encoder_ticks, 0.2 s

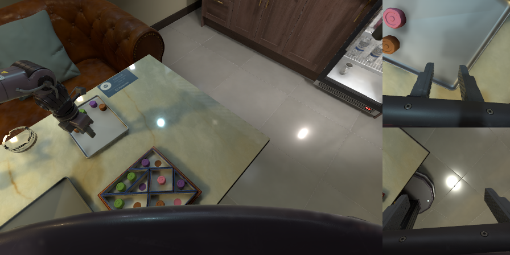R joints -15 146 11 83 -84 54 100, 457 -437 485, 1 0 -100, 0 -100 0, 110. L joints 90 60 -118 84 -62 3 -88, 482 390 77, 0 -1 -100, -40 -92 1, 35. Torso joints 750. Base. Camera 123 -1 695, 52 -1 -86, -2 -100 0
1878,3712,2168,2992,1098,2668,3185,110,3078,2725,705,3009,1340,2086,1049,35,750,0,0,2048

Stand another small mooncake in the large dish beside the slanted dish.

1878,3710,2168,2995,1099,2665,3188,110,3070,2683,687,2854,1351,2157,956,35,751,0,0,2048
